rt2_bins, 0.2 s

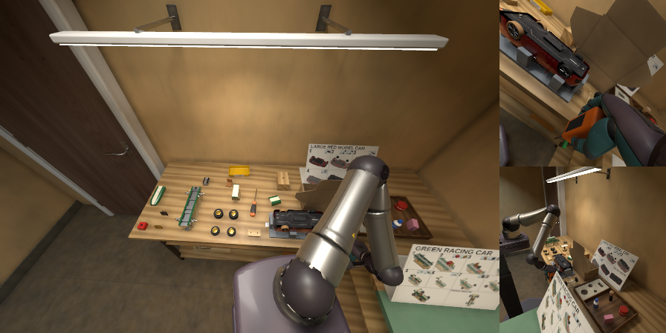R 184 -329 85, 0 0 -100, 99 -16 0, 36, tips 16 20 124, 21 71 125, 5 71 126, -13 70 122, -28 67 109. Base. Camera 20 139 927, 67 -10 -73, -15 -99 0

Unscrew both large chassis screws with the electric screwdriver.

0 133 133 161 128 126 154 199 128 128 128 128 128 128 128 128 128 128 128 128 128 128 128 128 128 128
